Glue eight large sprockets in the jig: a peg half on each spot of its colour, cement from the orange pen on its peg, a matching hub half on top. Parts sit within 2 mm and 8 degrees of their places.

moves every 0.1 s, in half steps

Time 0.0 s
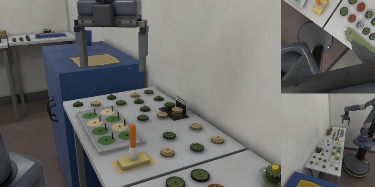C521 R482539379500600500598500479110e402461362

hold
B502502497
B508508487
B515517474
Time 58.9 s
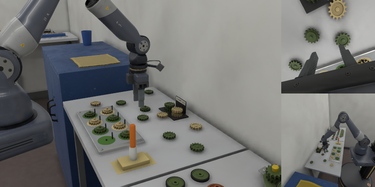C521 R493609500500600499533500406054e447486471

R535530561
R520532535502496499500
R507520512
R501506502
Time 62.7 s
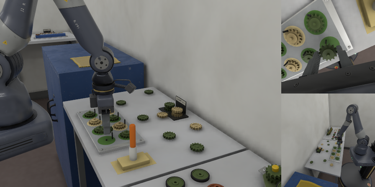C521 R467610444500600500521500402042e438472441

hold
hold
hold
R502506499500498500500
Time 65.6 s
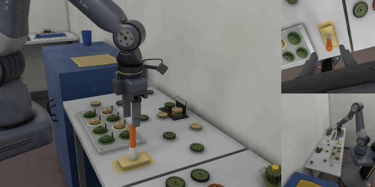C521 R489588416500600500542500409054e431469429

hold
R500500500
hold
R500502500500500500482
R498518501
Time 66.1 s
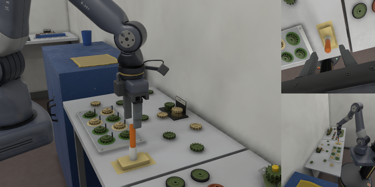C521 R490588416500600500543500410054e432469428

R498534501500502500500
R498544501
R498544501500500500463
R498532501
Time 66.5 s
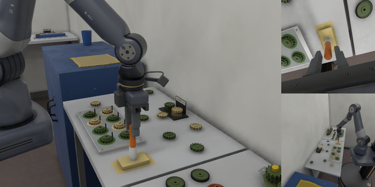C521 R490597416499600500542500409028e438473427

R500518500
hold
hold
R498480501
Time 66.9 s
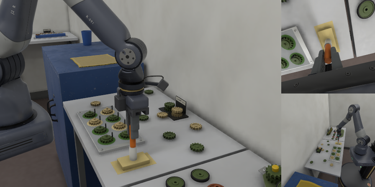C521 R490598416500600500542500409016e439473427

R498452501
R496426508
R491416521
R480440554
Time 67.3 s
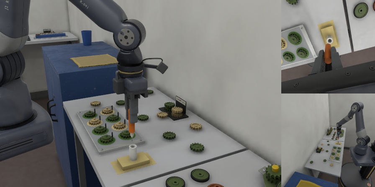C521 R489585418500600500542500409016e429468430

R470474584
R464496600
R465502602
R464506603
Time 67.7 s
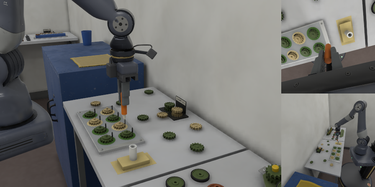C521 R482582438500600499542499409016e421465437

R464508600
R464512600
R463512601
R464514600
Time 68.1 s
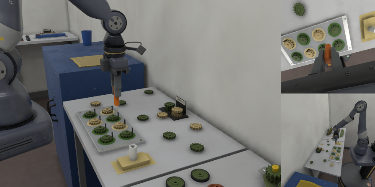C521 R474584460500600499542499409016e419464444

R464516600
R465516602
R465518602
R465522602
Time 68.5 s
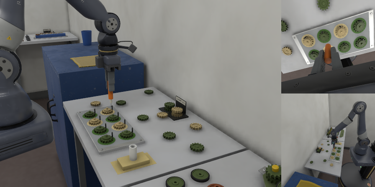C521 R466587482500600499542499409016e419466453

R467526594
R474528576
R484524549502500499500
R493514525
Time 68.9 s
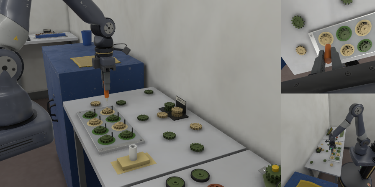C521 R461593499500600500542500409016e422469463

hold
R500500500
hold
R499500498
R500504497
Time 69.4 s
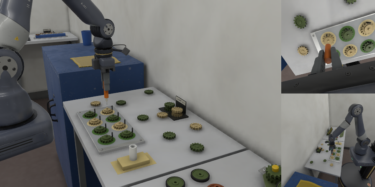C521 R460594500500600500542500409016e422469464

R500506497
R500510497
R499512498
R499508498
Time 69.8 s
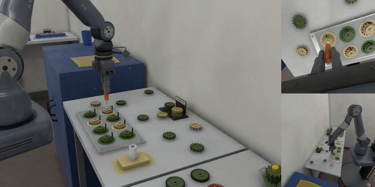C521 R460596500500600500542500409016e423470465

R500502497
R505490489
R511482475
R526486444
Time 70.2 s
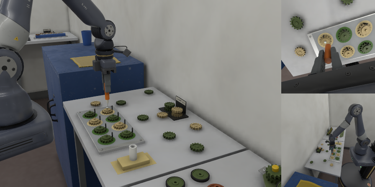C521 R462594496500600500543500410016e423469463

R537494421
R531502433
R519504459
R508510484
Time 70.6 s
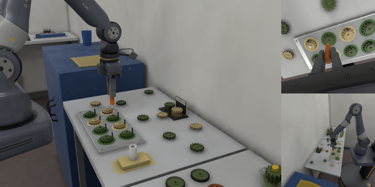C521 R468595484500600500542500409016e425468457

R501514494
hold
R500500497
R505490489
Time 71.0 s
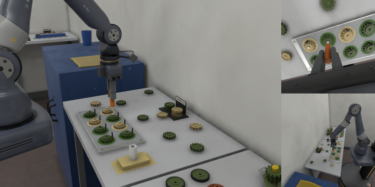C521 R468596483500600500543500410016e426469457

R512482476
R524486445
R535496422
R531502433
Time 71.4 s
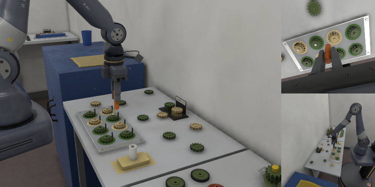C521 R474594471500600501542501409016e427468452

R519504461
R507510482
R501514494
hold
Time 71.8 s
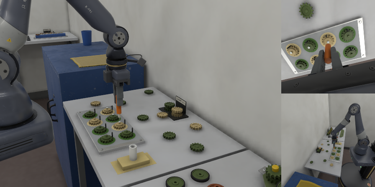C521 R476596468500600500542500409016e430469450

R499500498
R505490489
R511482475
R524486445
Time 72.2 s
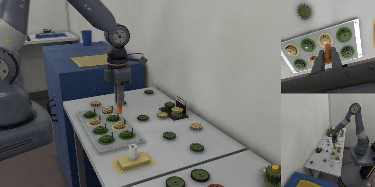C521 R477594465500600500543500410016e429468449

R537494421
R532502432
R518506460
R505510484
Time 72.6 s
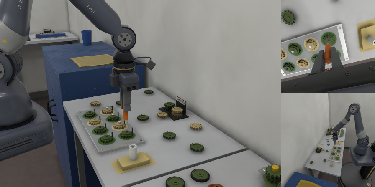C521 R483595452500600500542500409016e432469443

R501512494
R500508500
hold
hold
hold
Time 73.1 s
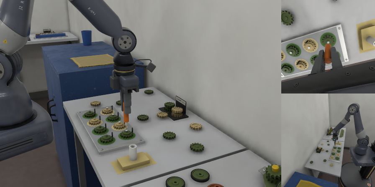C521 R483596452500600500542500409016e433470443

R501484487
R504468472
R510462446
R513464423
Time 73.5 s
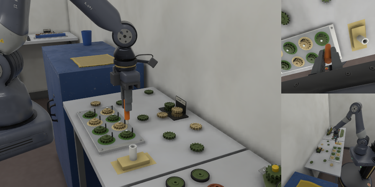C521 R484590443500600500543500409016e430468440

R517468411
R517474408
R516484407
R517494408
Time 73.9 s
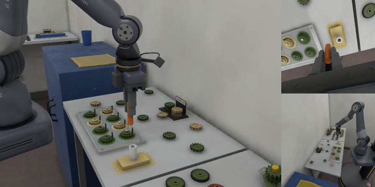C521 R488585423500600500542500409016e428467432

R512512435
R507528462
R502536486
R500540497
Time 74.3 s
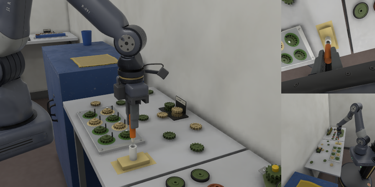C521 R490591416500600500542500409016e433470428

R498538501
R498534501
R500522500
R500514500
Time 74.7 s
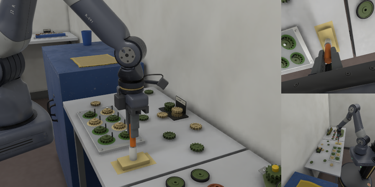C521 R490598416500600500542500409016e438473427

R500508500
R498504501500500500520
hold
hold
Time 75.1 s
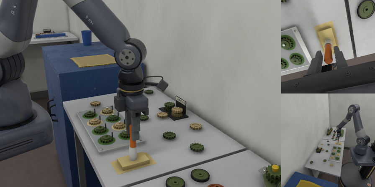C521 R490599416500600500542500409034e439473427

hold
hold
hold
R515502514500500500518
R532506531
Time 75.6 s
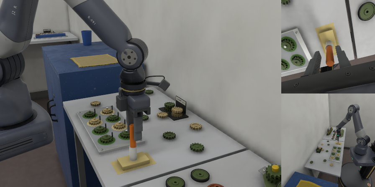C521 R492599418500600500542500409043e440474427

R552510551
R564512565500498500500
R571514570
R571516570500498500500
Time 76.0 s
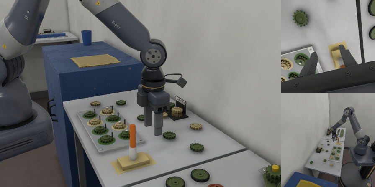C521 R506602432500600499543500410054e449479433

R572516569502498499500
R573516570502498499500
R572516571502498499500
R572518571500496500500
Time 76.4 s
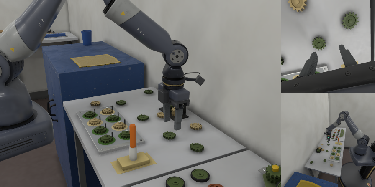C521 R522606447500600500545500411054e459488441

R571518567
R572520569502498499500
R571522570502498499500
R567524565
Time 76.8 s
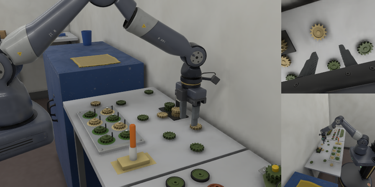C521 R537610462499600500547500412054e469502449

R552526551
R534524532500498497500
R515514517
R504504505
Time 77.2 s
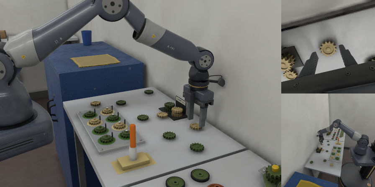C521 R544615469500600500547500412054e474512453

hold
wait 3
R498496497
hold
hold
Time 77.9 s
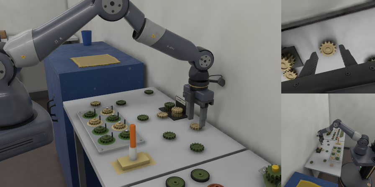C521 R544615469500600500547500412054e474511453

hold
R497512500
R498526501
R498524501
R499512498500500500460
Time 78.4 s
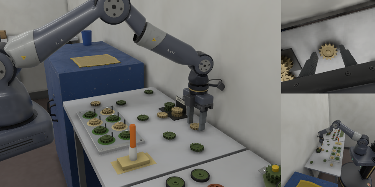C521 R544619469500600500547500412054e475514454

R499504498500500500460
R499504498500500500460
R497502500500500500460
R497502500500500500490
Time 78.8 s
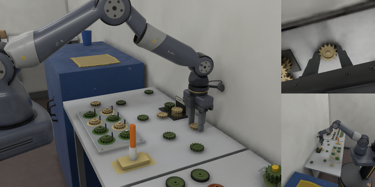C521 R544619469500600500547500412042e475515454

R497502500500500500490
R497502500500500500490
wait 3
R483486500
R464472499500498500500
R439462498500496500500
R414464498500494500500
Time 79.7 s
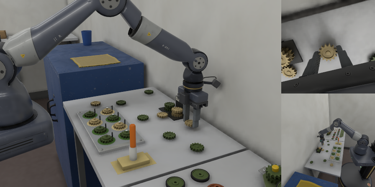C521 R537615468500600500549500413042e471506454

R403468499500494500500
R402472497500492500500
R402476497501492502500
R402478497501494502500
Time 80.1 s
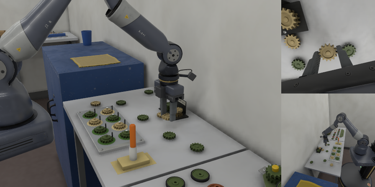C521 R516609468501600500553500415042e459490453

R402482497500494503500
R402484497498492501500
R402486497500492500500
R399488497500492500500
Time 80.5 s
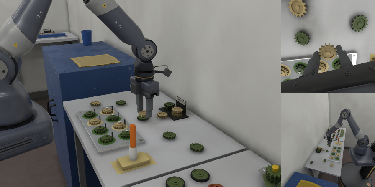C521 R495606468500600500558500418042e447480453

R400494499501494502500
R407502498501494502500
R434516498
R467528499498498501500
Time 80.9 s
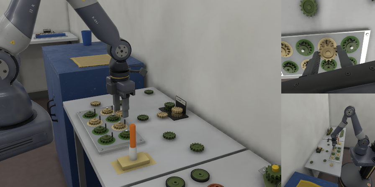C521 R477607468500600500561500421042e439474453

R489524498
R497508500
hold
hold
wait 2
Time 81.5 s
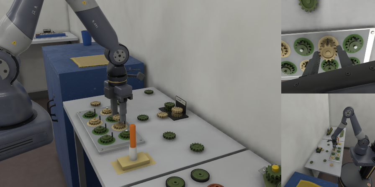C521 R475610468500600500562500421042e441476454

R502500499
hold
R500500500
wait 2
R499506498
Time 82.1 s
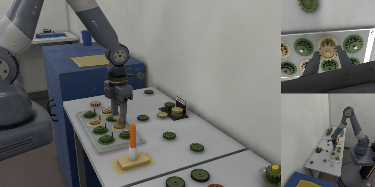C521 R475610468500600500561500421042e441476455

R499512498502498499500
R499516498
R499516498500500500500
R500512500
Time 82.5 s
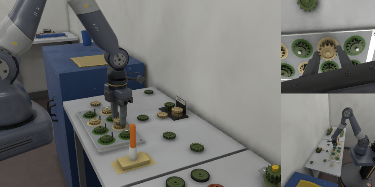C521 R475613468500600500562500422042e443478455

R500506500
R500502500
R500502500500500500512
hold
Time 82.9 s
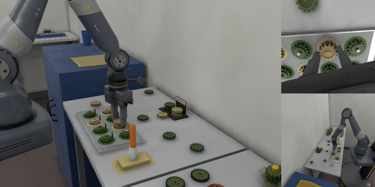C521 R476614468500600500562500421047e444478456

hold
hold
hold
hold
R503478500
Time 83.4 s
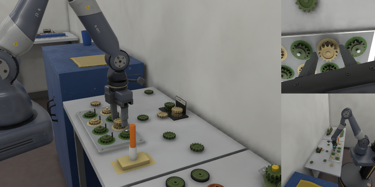C521 R476614468500600500562500421054e444478456

R509454506500502500500
R530436520500506500500
R552430534500508500500
R571440543500508500500
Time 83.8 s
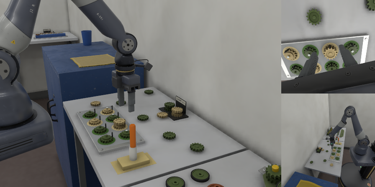C521 R484600473500600500558500419054e438474454

R580454548500508500500
R586472554500508500500
R587490555500508500500
R586512554500508500500
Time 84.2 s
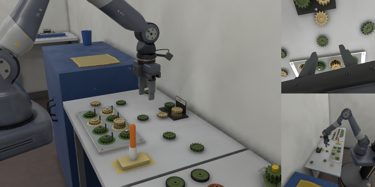C521 R502596485500600499553500415054e444479459

R582532552502508499500
R564558540502508499500
R547578530502508499500
R523574515
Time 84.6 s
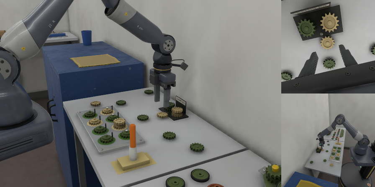C521 R515609493499600500548500413054e457493466

R508558504500502497500
R499530498
hold
hold
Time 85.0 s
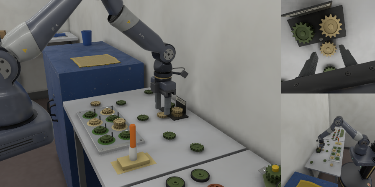C521 R515615493500600500548500412054e460498467

hold
R499514498
R499528498
R499524498
R500510500500502500460
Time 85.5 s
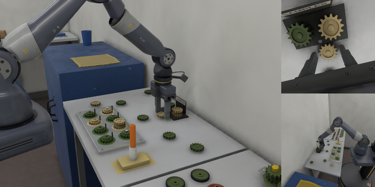C521 R516619493500600500548500412054e462500468

R499506498500502500460
R499504498500500500460
R499500498500500500460
R499500498500500500490
